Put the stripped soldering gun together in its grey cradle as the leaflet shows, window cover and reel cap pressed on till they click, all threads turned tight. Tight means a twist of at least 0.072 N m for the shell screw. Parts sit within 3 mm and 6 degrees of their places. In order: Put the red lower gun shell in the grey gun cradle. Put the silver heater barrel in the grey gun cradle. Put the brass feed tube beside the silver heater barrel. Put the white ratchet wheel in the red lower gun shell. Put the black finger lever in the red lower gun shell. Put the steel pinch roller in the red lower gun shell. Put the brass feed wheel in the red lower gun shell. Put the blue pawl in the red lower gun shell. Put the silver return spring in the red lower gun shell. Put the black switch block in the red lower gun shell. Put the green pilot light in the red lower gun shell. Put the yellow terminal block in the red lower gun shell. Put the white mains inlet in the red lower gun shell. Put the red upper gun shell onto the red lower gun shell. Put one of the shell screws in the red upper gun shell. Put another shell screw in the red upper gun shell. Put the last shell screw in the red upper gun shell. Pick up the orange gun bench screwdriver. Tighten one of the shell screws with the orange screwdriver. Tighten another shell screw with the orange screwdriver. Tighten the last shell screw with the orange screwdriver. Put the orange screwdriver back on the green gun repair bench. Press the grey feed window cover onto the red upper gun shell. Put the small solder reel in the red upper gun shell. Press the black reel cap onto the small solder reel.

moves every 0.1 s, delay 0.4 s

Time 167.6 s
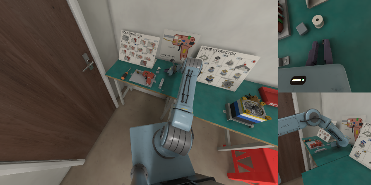C555 R568668442429553546554499584017e578593360 E491555

hold
hold
R500500500500500500489
hold
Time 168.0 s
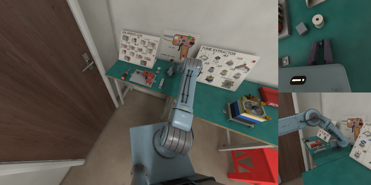C555 R568669441429553546554499584013e578592360 E491555

hold
hold
hold
hold
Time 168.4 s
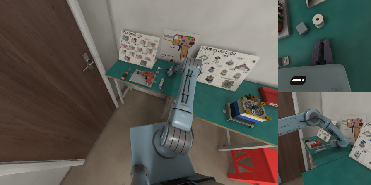C555 R568669441429553546554499584000e578592360 E491555

R500500500500500500517
hold
hold
hold
hold
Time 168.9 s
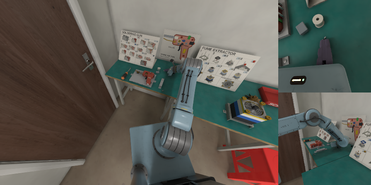C555 R568669441429553546554499584000e578592360 E491555

hold
R500496501
R501487502
R502484502
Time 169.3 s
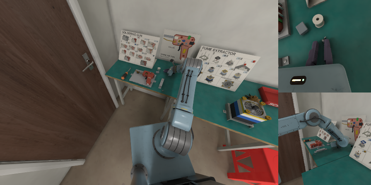C555 R568669441429553546554499584017e578592360 E491555

R501488501
R500495501
hold
R500499500
hold
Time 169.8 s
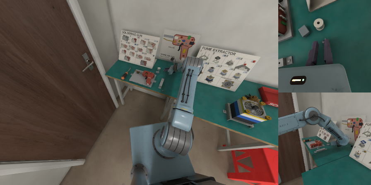C555 R569664442429553546554499584017e577589359 E491555

hold
hold
hold
hold
hold
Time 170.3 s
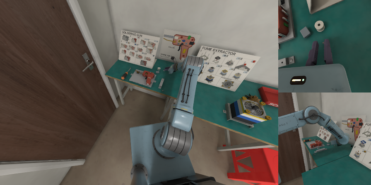C555 R569663442429553546554499584017e577589359 E491555

hold
R500500501497509498500
R500501501495519496500
R499500501494527494500
R502501500493531494500
R502500500495529496500
R502500499498527498500
R502500499500526499500
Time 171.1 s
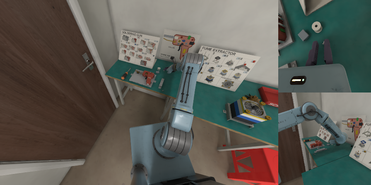C555 R569663443444559559573501568017e571580358 E491555

R501500499501524499500e464491502
R501500499502523499500e449498506
R500499500502518499500
R501498500502512499500
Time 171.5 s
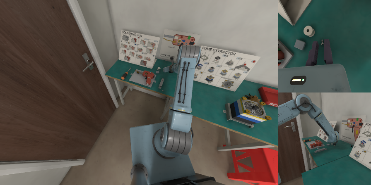C555 R570663442474563573594501533017e561570357 E491555

R502499501501506499500
hold
R500500501500501500500
hold
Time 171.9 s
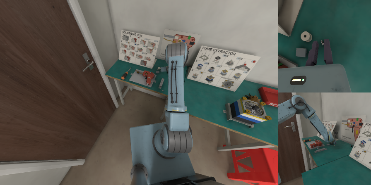C555 R570663442495561579600500507017e545569358 E491555

hold
hold
hold
hold
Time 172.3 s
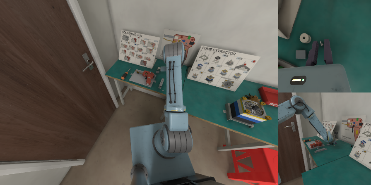C555 R570663442497561579600500504017e544570359 E491555

hold
R498502500500493500500
R497504500501486500500e517505502
R498505501501483500500
R495506502500483500500
R497508500500487500500
R498509499500492501500
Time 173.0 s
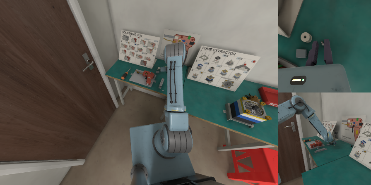C555 R569663442489561579599499514017e547571359 E491555

R498508500500496501500
R498507500
R498504499
hold
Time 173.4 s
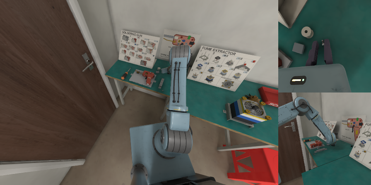C555 R568667442474561575594499533017e554574360 E491555

R500500500
R500500500500500500495
hold
R500500500
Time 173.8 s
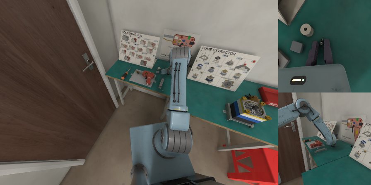C555 R567669442473560575594499534017e554576360 E491555

hold
R499501500500500500488
hold
R500500500
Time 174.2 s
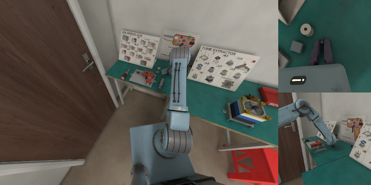C555 R567669442473560575594499534012e554576360 E491555

hold
hold
hold
hold
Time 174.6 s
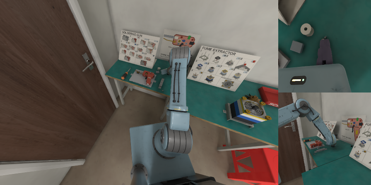C555 R567669442473561575594499534000e554576360 E491555

R500500500500500500517
hold
hold
hold
hold
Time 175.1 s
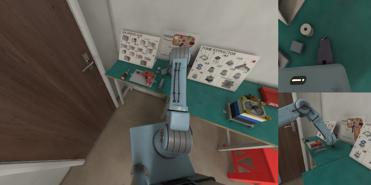C555 R567669442473560575594499534000e554576360 E491555

hold
R501495500
R502487501
R503484501
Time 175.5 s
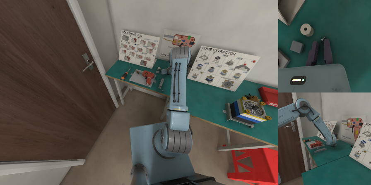C555 R567669442473561575594499534017e554576360 E491555

R502489500
R501494500
hold
hold
hold
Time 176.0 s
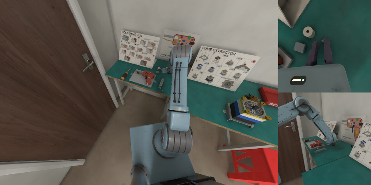C555 R568664443473560575594499534017e555572359 E491555

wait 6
R500500502500492500500
R500500503501484501500
R501500504502477502500
R500499504504474503500
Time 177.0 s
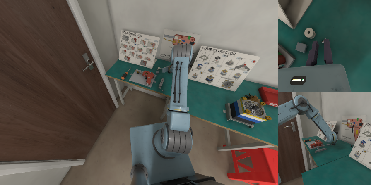C555 R568663442473560575594499534017e555572359 E491555

R501499503504476504500
R502500502504482503500
R501500501503489502500
R500500501502495501500
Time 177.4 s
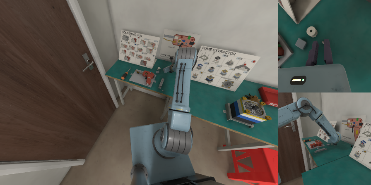C555 R568663444450558565579500561017e565579360 E491555

R500499500501497501500
hold
hold
hold
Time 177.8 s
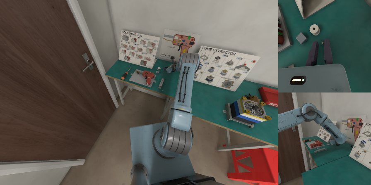C555 R568663445437553557566499575017e571585360 E491555

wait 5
R498497494505492498500
R496493488511484495500
R496491483515478494500
R495490480518473493500
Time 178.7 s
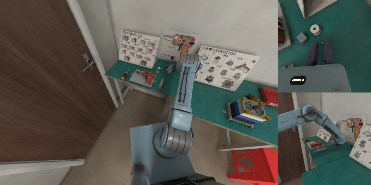C555 R569662445436553556565499576017e571586360 E491555

R495490480519471492500
R495491481520471491500
R496492483520472491500
R497494485520473491500
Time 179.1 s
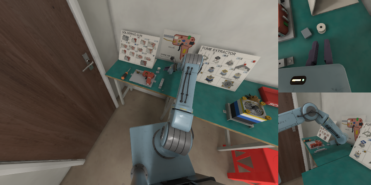C555 R567660439427549547544481588017e577585358 E491555

R497495488521473491500
R497497490521473491500
R499498493521474491500
R500499495521474491500
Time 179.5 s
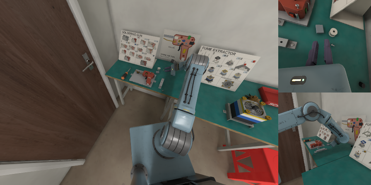C555 R565656431418549528501451587017e581584356 E491555

R500501497521474491500
R500501498521473490500
R500501498520473490500
R500501498520474491500
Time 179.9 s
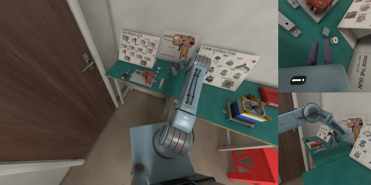C555 R564655427417555511462429560017e583586356 E491555

R500502499520473491500
R501502500520473490500
R501503502519473490500
R503503504518472490500
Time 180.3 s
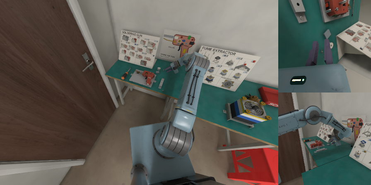C555 R564655426424565497435425515017e582588357 E491555

R502505506517472490500
R502505507516474490500
R502503504510484494500
R501501502
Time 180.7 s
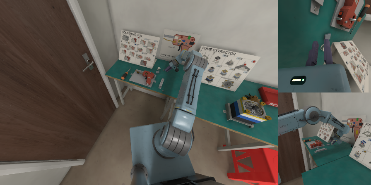C555 R565656427438577490429438466017e579588358 E491555

hold
R500500500500500500500
hold
R500500501501498499500
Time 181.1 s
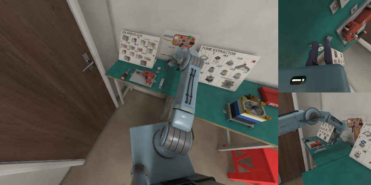C555 R566658429451586488439455435017e576588360 E491555

R501503504506488495500
R503506508512477491500
R504507512514471489500
R505507513514470489500
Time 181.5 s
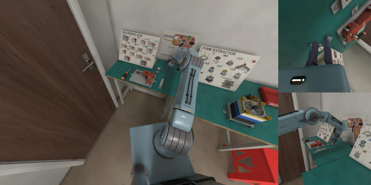C555 R566658429451586488439456434017e576588360 E491555

R504508514513469488500
R505508514512470488500
R504508514511472489500
R504506513511475490500
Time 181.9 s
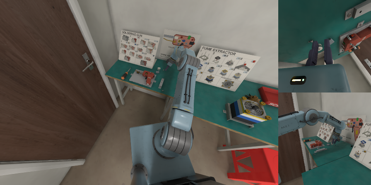C555 R567661433470595489466479408017e571590362 E491555

R502504509508483493500
R501502505504491496500
R501501503501496498500
hold
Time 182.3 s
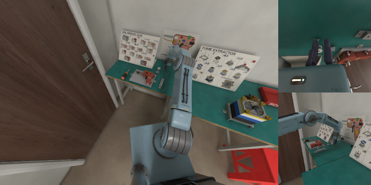C555 R569664439489599497505498400017e567590363 E491555

hold
R500500500501500500500
R500500500
hold
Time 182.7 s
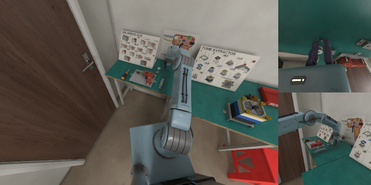C555 R569664441493600499514500401017e566590364 E491555

hold
hold
hold
R499497500499510499500
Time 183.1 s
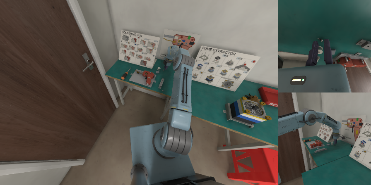C555 R569664441493600500514501401017e566590363 E491555

R498494501499520499500
R496495501499528499500
R496498501498533499500
R495499502498536499500
R495499502498536498500
R495499501498536498500
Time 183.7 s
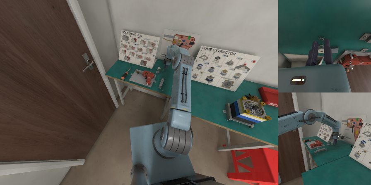C555 R569663441494600501488500401017e564588363 E491555

R496499501499536499500
R496499502499536499500
R496499502499536499500
R495500502499536499500
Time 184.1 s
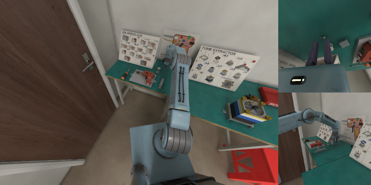C555 R567662442496600500439498421017e559588364 E491555

R496499501499536498500
R496500501499536498500
R495500501500536499500
R496500501500534499500
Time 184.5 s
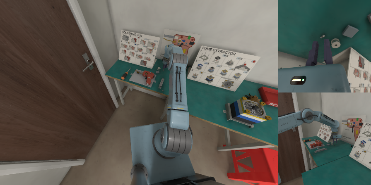C555 R565662442497600501406498465017e555588365 E491555

R496501501500530499500
R497505501500519499500
R499508500500508500500
R500507500
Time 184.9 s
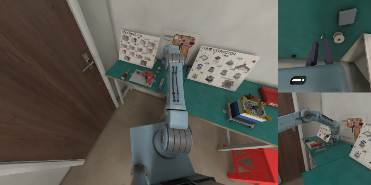C555 R563662443500600501402499518017e551588366 E491555

hold
hold
hold
hold
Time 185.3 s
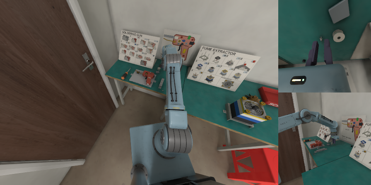C555 R562664443500600501406500535017e549589366 E491555

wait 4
R501505500500506500500
R503509500500512500500
R503512500500510500500
R502511499500505500500
R502509499
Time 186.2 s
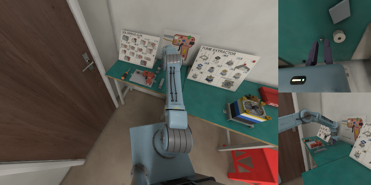C555 R562665443500600501408500538017e550590366 E491555

R502506499
hold
hold
R500500500500500500495
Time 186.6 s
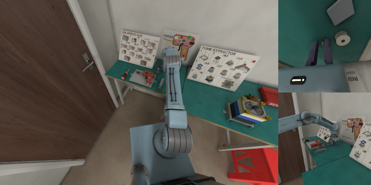C555 R563670443500600501412500547017e550593367 E491555

hold
R501500500
hold
R500500500500500500488
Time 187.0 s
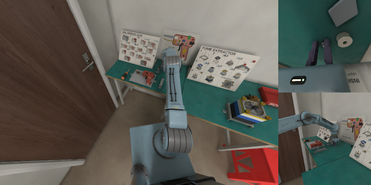C555 R564670443500600501412499547016e550593367 E491555

hold
hold
hold
hold
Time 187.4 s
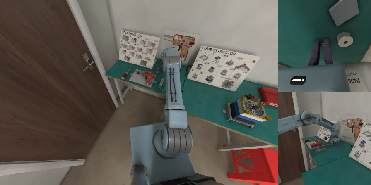C555 R564670443500600501412499547008e550593367 E491555

hold
R497486497499502502500
R492472492498505507500
R482472481495512516500
R472483471492517524500
R467488467490520528500
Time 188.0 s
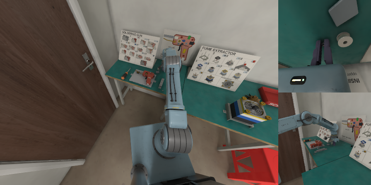C555 R564670442500600501412499547008e550591366 E491555

R466488466488520530500
R466488466486519530500e518483490
R467489467484518529500
R467490467482516529500
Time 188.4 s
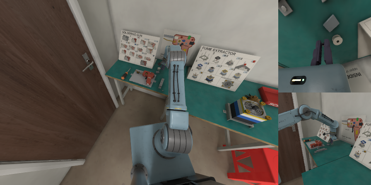C555 R554660433473596496425482564008e555578361 E491555

R468490466480515529500
R467490466478513529500
R469492467478511528500
R473498470479509526500
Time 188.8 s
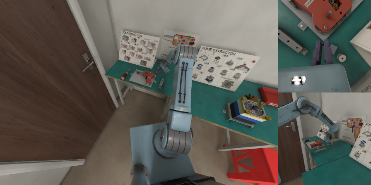C555 R540656419434574491457473586008e563573357 E491555

R477503474482507522500
R486508485489504513500
R495510495496501505500
R499508499
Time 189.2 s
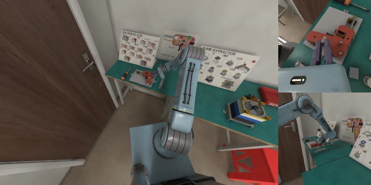C555 R526652405408537488483490598008e570575356 E491555

R500504500
hold
hold
hold
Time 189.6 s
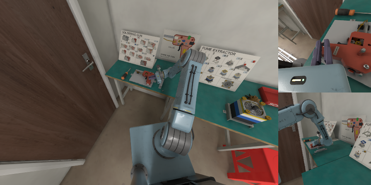C555 R521655399403520488488501599008e572580358 E491555

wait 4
R500501500
R500502500
R500503500
R500503500
R500503500
R500503500
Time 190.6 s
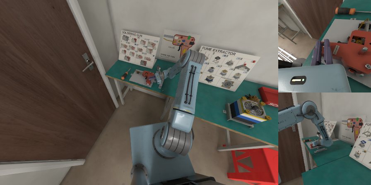C555 R522656399403520488488501599008e572580358 E491555

R500503500
R500502500
R500502500
R500503500
